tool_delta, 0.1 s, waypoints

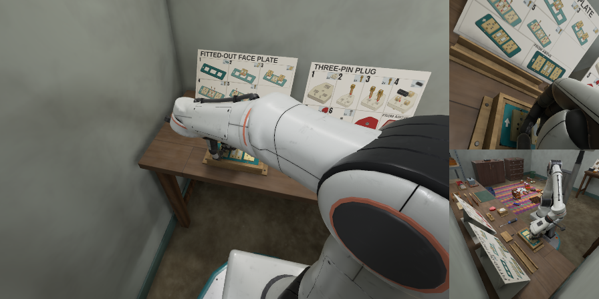R -3 561 468, 8 99 -8, 57 2 82, 0, tips 24 55 155, 27 74 157, 9 62 97, -14 59 87, -30 56 79. Base. Camera 606, 0 75 66, 100 0 0

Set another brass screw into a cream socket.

R497499507501498500500t501503499i501498499m500500500r500499501l501500500 B500500500
